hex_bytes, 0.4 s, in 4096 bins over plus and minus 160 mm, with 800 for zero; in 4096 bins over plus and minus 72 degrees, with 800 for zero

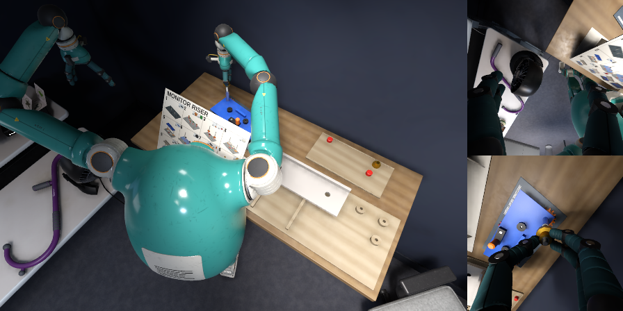R -57 857 956, 0 100 0, 6 0 100, 14, tips 0 -16 145, 12 15 146, -12 15 147. L -535 659 749, 1 100 -1, 99 -1 -14, 126, tips 0 75 145, 12 -74 147, -12 -74 147. Base. Camera 1876, -2 84 54, 100 3 0

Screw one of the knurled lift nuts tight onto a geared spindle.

8178098147FB807CF8E44800800800800800800800800800800800800800800800000800800800800800800800800800800800800
